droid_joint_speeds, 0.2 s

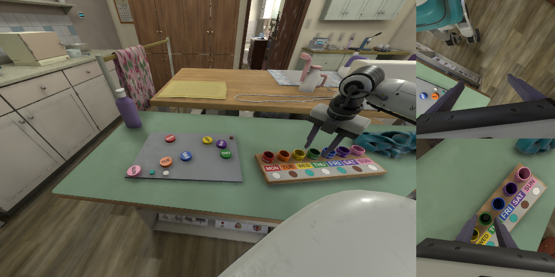R joints 92 113 -83 117 -98 98 86, 247 -584 998, 2 -20 -98, -99 -10 0, 50. L joints 129 55 -95 104 120 -110 54, 380 269 1183, 0 0 -100, 0 100 0, 128. Torso joints 384. Head -32 40. Camera 142 -44 1362, 65 -40 -64, -52 -85 0

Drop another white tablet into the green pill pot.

[-0.07, 0.02, -0.13, 0.03, -0.06, -0.18, 0.04, 0.61, 0.00, 0.00, 0.00, 0.00, 0.00, 0.00, 0.00, 0.00, 0.000, 0.00, 0.00]
